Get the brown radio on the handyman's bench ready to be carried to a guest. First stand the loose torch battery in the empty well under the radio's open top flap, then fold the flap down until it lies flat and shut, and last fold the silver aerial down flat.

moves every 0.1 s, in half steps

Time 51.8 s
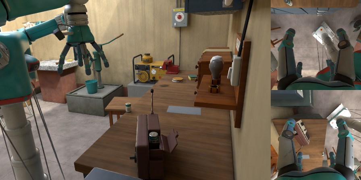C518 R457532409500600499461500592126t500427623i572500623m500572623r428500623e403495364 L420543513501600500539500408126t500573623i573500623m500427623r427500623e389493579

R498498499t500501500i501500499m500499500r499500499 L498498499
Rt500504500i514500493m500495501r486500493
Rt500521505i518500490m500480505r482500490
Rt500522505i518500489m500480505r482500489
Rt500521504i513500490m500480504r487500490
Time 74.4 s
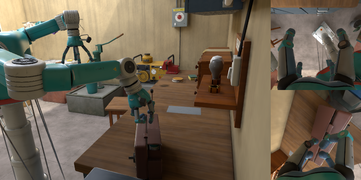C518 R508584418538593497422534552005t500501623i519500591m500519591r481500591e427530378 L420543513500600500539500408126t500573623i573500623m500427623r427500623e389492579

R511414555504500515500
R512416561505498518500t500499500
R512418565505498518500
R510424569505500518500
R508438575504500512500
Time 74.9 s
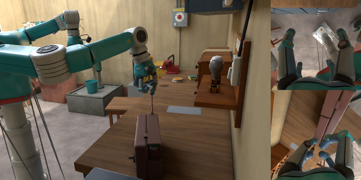C518 R511563436522597502417518553006t500500623i519500591m500519591r481500591e439525393 L420543513501600500539500408126t500573623i573500623m500427623r427500623e389492579

R506458578503500507500e531478562
R502486566e523490549
R501506553500500500500
R498530535
R499544516
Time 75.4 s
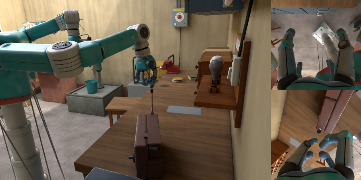C518 R512565451521598502417516553006t500500623i519500591m500519591r481500591e445524405 L420543513501600500539500408126t500573623i573500623m500427623r427500623e389492579

R498540489
R497530462
R496526445
R495528439
R495534442
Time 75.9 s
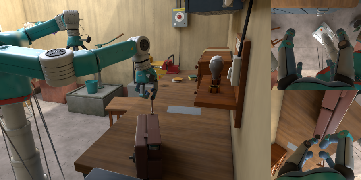C518 R511574439521598502417516553006t500500623i519500591m500519591r481500591e441528398 L420543513500600500539500408126t500573623i573500623m500427623r427500623e389493579

R497542447
R499544458
R498542470
R497538479
R497532486
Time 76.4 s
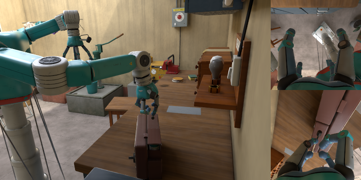C518 R511586431521598502417516553006t500500623i519500591m500519591r481500591e438533392 L420543513500600500539500408126t500573623i573500623m500427623r427500623e389493579

R498526492
R497522493
R499518494
R498516496
hold
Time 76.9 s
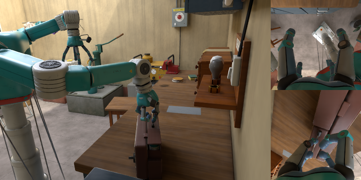C518 R511592429521598502417516553006t500500623i519500591m500519591r481500591e437535392 L420543513500600500539500408126t500573623i573500623m500427623r427500623e389493579

R498500499
hold
hold
R496482499
R491464499
R478446500
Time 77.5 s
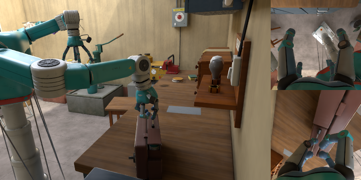C518 R510587429521598502417516553006t500500623i519500591m500519591r481500591e437534391 L420543513500600500539500408126t500573623i573500623m500427623r427500623e389493579

R464440500
R444442501
R427450502
R417456502
R415458501
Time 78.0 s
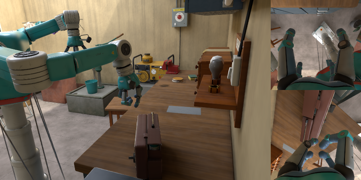C518 R493574430522598502417517553006t500500623i519500591m500519591r481500591e430526380 L420543513500600500539500408126t500573623i573500623m500427623r427500623e389493579

R420462502e468458462
R430466501
R447474501
R467482499
R483490501
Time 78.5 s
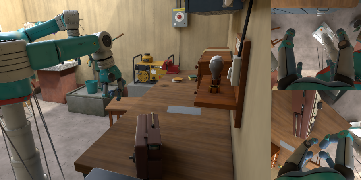C518 R479567430521598502417517553006t500500623i519500591m500519591r481500591e423518372 L420543513500600500539500408126t500573623i573500623m500427623r427500623e389493579

hold
R498498499499500502500
hold
hold
R500496500
Rt500489504i503500509m500503509r497500509
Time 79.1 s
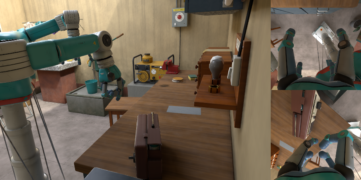C518 R478567430521598502417517553006t500500623i519500591m500520591r481500591e423518372 L420543513500600500539500408126t500573623i573500623m500427623r427500623e389493579

Rt500465508i517500526m500517526r483500526
Rt500444505i540500532m500539532r460500532
Rt500442497i548500522m500547522r452500522
Rt500460493i535500509r465500509
Rt500478493i520500499m500521499r480500499
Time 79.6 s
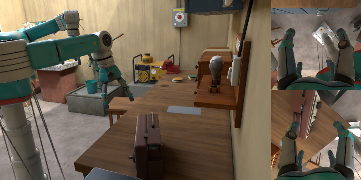C518 R479567430521598502417517553121t500433626i567500624m500567624r433500624e423518372 L420543513500600500539500408126t500573623i573500623m500427623r427500623e389493579

hold
Ri504500499r496500499
Rm500501500
hold
hold
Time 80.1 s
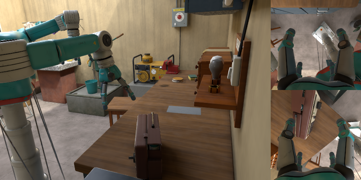C518 R479567430521598502417517553126t500427623i573500623m500573623r427500623e423518372 L420543513500600500539500408126t500573623i573500623m500427623r427500623e389493579

hold
hold
hold
hold
hold
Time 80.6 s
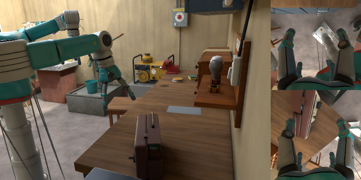C518 R479567430521598502417517553126t500427623i573500623m500573623r427500623e423518372 L420543513500600500539500408126t500573623i573500623m500427623r427500623e389493579

done
